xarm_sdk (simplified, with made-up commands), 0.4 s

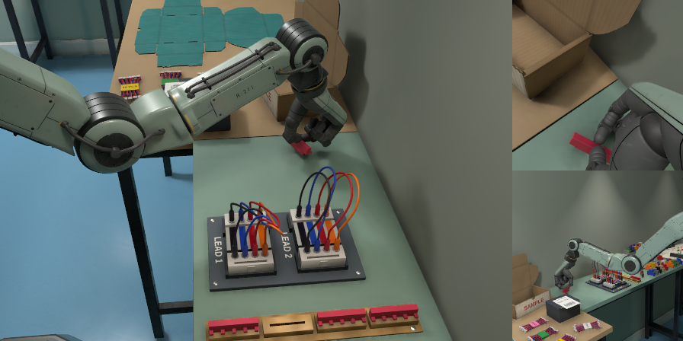R 688 288 27, -33 1 -94, 88 37 -30, 0, tips 22 44 129, 25 67 131, 8 54 76, -14 52 68. Base. Camera 516 -525 633, 8 77 -64, 100 -9 1
arm.set_servo_cartesian([688.2, 287.7, 26.8, -162.2, -7.6, 110.5])
arm.set_gripper_position(0)
arm.move_thumb(22.3, 43.7, 128.6)
arm.move_index(25.4, 66.8, 131.0)
arm.move_middle(8.2, 53.6, 75.6)
arm.move_ring(-14.2, 52.2, 67.6)
base.move(0.0, 0.0, 0.0)

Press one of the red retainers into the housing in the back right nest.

arm.set_servo_cartesian([688.0, 287.1, 16.8, -162.4, -7.7, 110.3])
arm.move_thumb(24.0, 52.5, 123.8)
arm.move_index(26.6, 58.8, 126.0)
arm.move_middle(8.2, 53.2, 76.4)
arm.move_ring(-13.8, 51.6, 67.9)
base.move(-0.2, 0.0, 0.0)
